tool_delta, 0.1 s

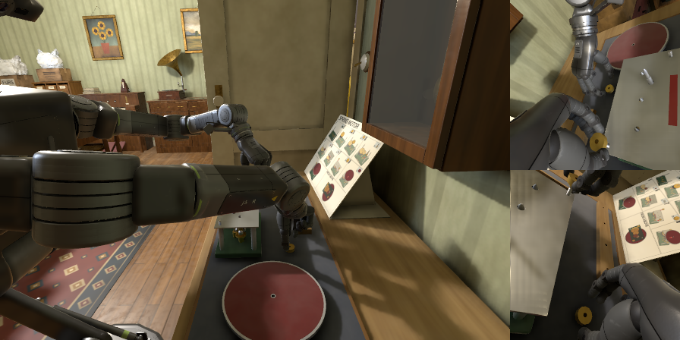R 72 385 532, 0 100 1, 36 -1 93, 41, tips 15 19 124, 24 75 125, 6 75 125, -10 40 66, -21 39 59. L -12 301 690, 1 100 -2, -65 2 76, 19, tips 16 -31 124, 23 -65 125, 6 -65 125, -10 -43 56, -22 -42 51. Base. Camera 431, -1 35 94, 100 3 0

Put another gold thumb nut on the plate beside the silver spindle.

R500500513500500500498t500502500i500499500m500500500r500501500l500500500 L500500499500500500485t500491498i499503499m500506498r500500500l500500500 B500500500
